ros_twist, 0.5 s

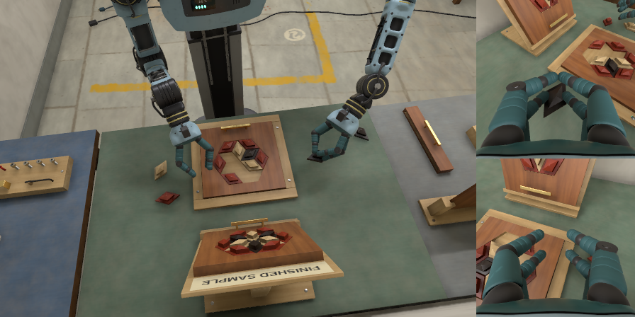R 510 -152 928, 76 18 -63, 22 -97 0, 32, tips 19 -24 131, 19 24 131, -19 24 131, -19 -24 131. L 548 189 927, 42 -70 -58, -86 -51 0, 0, tips 19 11 128, 19 -4 127, -19 -18 131, -19 18 131. Base. Camera 910 -106 1653, -48 8 -87, 23 97 -4

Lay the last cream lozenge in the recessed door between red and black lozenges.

right_twist: {linear: {x: -0.103, y: -0.182, z: -0.024}, angular: {x: -0.01, y: 0.12, z: -0.40}}
right_gripper: {position: 0.032}
right_thumb: {thumb_x: 0.000, thumb_y: 0.000, thumb_z: 0.000}
right_index: {index_x: 0.000, index_y: 0.000, index_z: 0.000}
right_middle: {middle_x: 0.000, middle_y: 0.000, middle_z: 0.000}
right_ring: {ring_x: 0.000, ring_y: 0.000, ring_z: 0.000}
left_twist: {linear: {x: -0.085, y: -0.209, z: 0.001}, angular: {x: 0.01, y: -0.01, z: -0.51}}
left_gripper: {position: 0.000}
left_thumb: {thumb_x: 0.000, thumb_y: 0.000, thumb_z: 0.000}
left_index: {index_x: 0.000, index_y: 0.000, index_z: 0.000}
left_middle: {middle_x: 0.000, middle_y: 0.000, middle_z: 0.000}
left_ring: {ring_x: 0.000, ring_y: 0.000, ring_z: 0.000}
cmd_vel: {linear: {x: 0.000, y: 0.000}, angular: {z: 0.000}}
